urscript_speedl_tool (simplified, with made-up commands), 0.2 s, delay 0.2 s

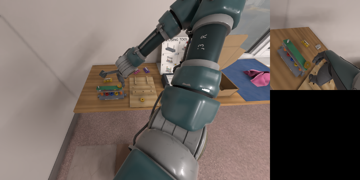R -91 421 407, 0 100 0, -36 0 93, 39, tips 15 20 124, 24 74 126, 6 74 125, -10 41 65, -21 39 59. Base. Head -54 50. Camera 569, -1 77 63, 100 2 0

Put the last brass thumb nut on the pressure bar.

speedl(in_tool([-0.125, -0.174, 0.084, 0.01, -0.01, -1.05]), a=5)
rq_move(151)
set_thumb([0.000, 0.000, 0.000])
set_index([0.000, 0.000, 0.000])
set_middle([0.000, 0.000, 0.000])
set_ring([0.000, 0.000, 0.000])
set_little([0.000, 0.000, 0.000])
set_base([0.001, -0.001, 0.00])
set_head([0.00, 0.00])
